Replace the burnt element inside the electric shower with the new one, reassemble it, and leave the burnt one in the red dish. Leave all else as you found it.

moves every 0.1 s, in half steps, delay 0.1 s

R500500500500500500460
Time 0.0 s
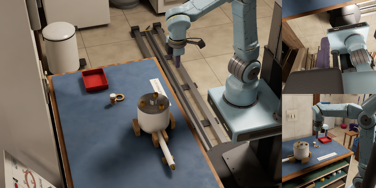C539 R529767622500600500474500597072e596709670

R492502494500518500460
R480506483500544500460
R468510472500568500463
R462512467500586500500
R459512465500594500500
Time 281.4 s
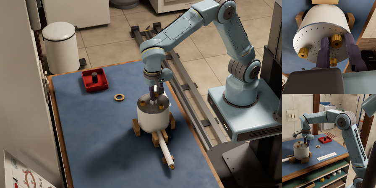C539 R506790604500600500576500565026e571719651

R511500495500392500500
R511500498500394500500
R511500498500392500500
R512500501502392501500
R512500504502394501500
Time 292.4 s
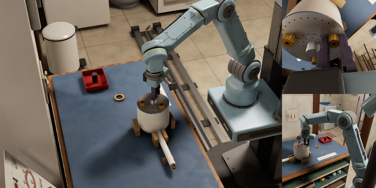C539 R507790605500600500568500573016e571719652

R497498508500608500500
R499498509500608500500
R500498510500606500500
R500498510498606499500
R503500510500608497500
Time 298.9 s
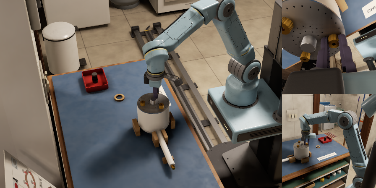C539 R508790605500600500537500593015e571719653

R494500505498608499500e502500494
R495500506498608499500
R494500508500606500500
R497500508500606500500
R499500509500608500500
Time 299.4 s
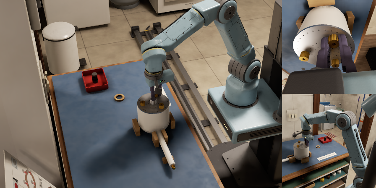C539 R506790606500600500598500518015e573719650

R501500508500608500500
R501500508500606500500
R504500508500600500500
R503500507500564500500
R500500503500524500500
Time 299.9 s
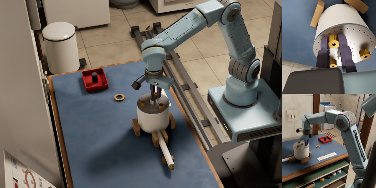C539 R507790608500600500577500437016e576719647

hold
hold
R499500502500502500510
hold
hold
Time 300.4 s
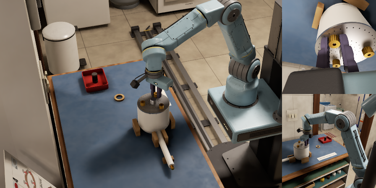C539 R507790608500600500576500435026e576719647

hold
hold
hold
R497484500
R496464505500500500540
R501444508499492502540
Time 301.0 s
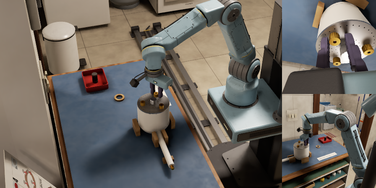C539 R506786608500600500576500435026e576719648

R512434511499476502540
R534444522500446500538
R550458534500418500500
R557466541500406500500
R557470541503404500500
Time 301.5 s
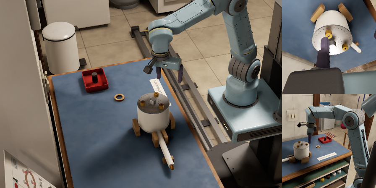C539 R516772615500600499599500486072e585713659

R555474537503408500500
R551476535500416500500
R542480528500432500500
R529486518501452498500
R514494508501474498500
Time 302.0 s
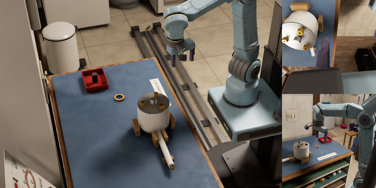C539 R528766624500600500585500553072e596709669

hold
hold
hold
hold
hold
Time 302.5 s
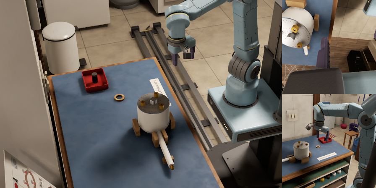C539 R529766624500600500583500556072e597709670

hold
hold
hold
hold
hold
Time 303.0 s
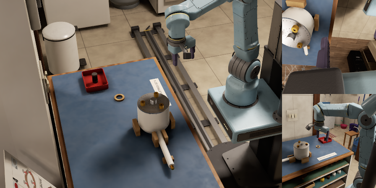C539 R529766624500600500583500556072e597709670

done
